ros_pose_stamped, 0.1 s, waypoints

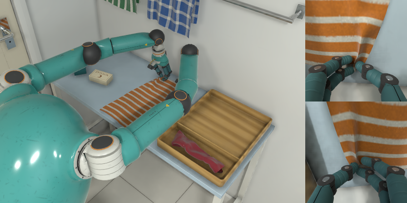R 723 -96 18, 15 4 -99, 1 100 4, 0, tips 0 -4 146, 12 17 147, -12 7 147. L 728 63 18, 17 -4 -99, 1 100 -4, 3, tips 0 7 145, 12 -15 146, -12 -10 146. Base. Camera -224 -683 966, 56 47 -68, 65 -76 1
right_pose: {position: {x: 0.7226, y: -0.0958, z: 0.0184}, orientation: {x: 0.005, y: 0.997, z: 0.021, w: 0.075}}
right_gripper: {position: 0.0000}
right_thumb: {thumb_x: 0.0000, thumb_y: -0.0038, thumb_z: 0.1462}
right_index: {index_x: 0.0115, index_y: 0.0172, index_z: 0.1466}
right_middle: {middle_x: -0.0115, middle_y: 0.0067, middle_z: 0.1471}
left_pose: {position: {x: 0.7281, y: 0.0632, z: 0.0183}, orientation: {x: 0.004, y: 0.996, z: -0.022, w: 0.084}}
left_gripper: {position: 0.0031}
left_thumb: {thumb_x: 0.0000, thumb_y: 0.0073, thumb_z: 0.1455}
left_index: {index_x: 0.0115, index_y: -0.0153, index_z: 0.1463}
left_middle: {middle_x: -0.0115, middle_y: -0.0105, middle_z: 0.1464}
base: {forward: 0.0000, left: 0.0000, turn_left: 0.000}

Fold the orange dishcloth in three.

right_pose: {position: {x: 0.7235, y: -0.0936, z: 0.0145}, orientation: {x: 0.004, y: 0.997, z: 0.024, w: 0.075}}
right_gripper: {position: 0.0002}
right_thumb: {thumb_x: 0.0000, thumb_y: -0.0002, thumb_z: 0.1453}
right_index: {index_x: 0.0115, index_y: 0.0152, index_z: 0.1466}
right_middle: {middle_x: -0.0115, middle_y: 0.0033, middle_z: 0.1465}
left_pose: {position: {x: 0.7286, y: 0.0624, z: 0.0133}, orientation: {x: 0.004, y: 0.996, z: -0.018, w: 0.083}}
left_gripper: {position: 0.0000}
left_thumb: {thumb_x: 0.0000, thumb_y: 0.0012, thumb_z: 0.1457}
left_index: {index_x: 0.0115, index_y: -0.0100, index_z: 0.1463}
left_middle: {middle_x: -0.0115, middle_y: -0.0055, middle_z: 0.1464}
base: {forward: 0.0001, left: 0.0001, turn_left: 0.000}
